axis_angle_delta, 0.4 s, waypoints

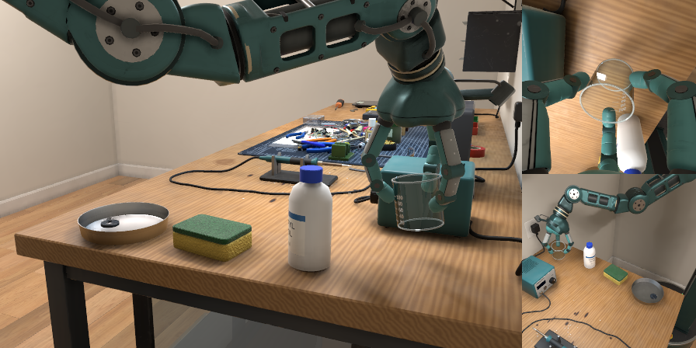R 519 439 92, 4 11 -99, -28 -95 -11, 53, tips 0 -35 152, 31 18 152, -30 17 152. Camera 574 -190 270, -38 89 -25, 92 39 0

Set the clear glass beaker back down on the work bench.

position: 1.4 -4.1 -3.8; rotation: 0.41 0.87 -0.27 10.4; gripper: 3.9; thumb: 0.0 1.4 -0.5; index: -1.4 -1.3 -0.6; middle: 1.3 -1.0 -0.5
